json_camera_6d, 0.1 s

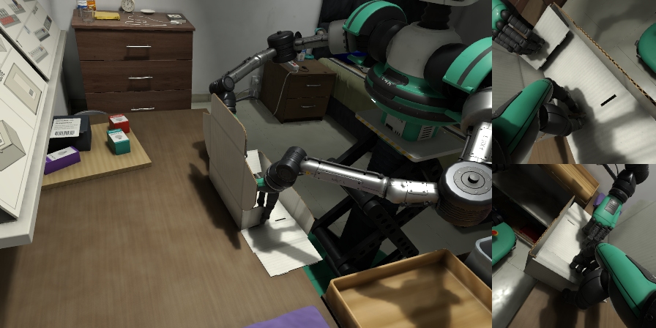R -33 -16 1052, -8 85 52, 41 51 -76, 39, tips 15 20 124, 21 73 125, 4 74 125, -13 74 122, -27 76 109. L 38 139 905, -16 92 35, 43 38 -82, 24, tips 16 -34 125, 20 -46 120, 4 -100 124, -13 -107 121, -28 -103 103. Base. Camera 1402, 11 -82 -56
{"right": {"position": [-0.033, -0.016, 1.052], "rotation": [0.909, -0.150, 0.389, 0.409, 0.509, -0.758], "gripper": 0.039, "thumb": [0.015, 0.020, 0.124], "index": [0.021, 0.073, 0.125], "middle": [0.004, 0.074, 0.125], "ring": [-0.013, 0.074, 0.122], "little": [-0.027, 0.076, 0.109]}, "left": {"position": [0.038, 0.139, 0.905], "rotation": [0.891, -0.020, 0.453, 0.425, 0.382, -0.820], "gripper": 0.024, "thumb": [0.016, -0.034, 0.125], "index": [0.020, -0.046, 0.120], "middle": [0.004, -0.100, 0.124], "ring": [-0.013, -0.107, 0.121], "little": [-0.028, -0.103, 0.103]}, "base": [0.000, 0.000, 0.000]}

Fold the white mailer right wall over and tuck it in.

{"right": {"position": [-0.034, -0.013, 1.053], "rotation": [0.907, -0.153, 0.392, 0.411, 0.519, -0.749], "gripper": 0.036, "thumb": [0.015, 0.024, 0.124], "index": [0.021, 0.070, 0.125], "middle": [0.003, 0.074, 0.126], "ring": [-0.013, 0.069, 0.122], "little": [-0.027, 0.071, 0.109]}, "left": {"position": [0.038, 0.143, 0.908], "rotation": [0.895, -0.023, 0.446, 0.422, 0.371, -0.827], "gripper": 0.009, "thumb": [0.017, -0.052, 0.119], "index": [0.020, -0.035, 0.114], "middle": [0.004, -0.105, 0.125], "ring": [-0.013, -0.107, 0.121], "little": [-0.028, -0.105, 0.102]}, "base": [0.000, 0.000, 0.000]}
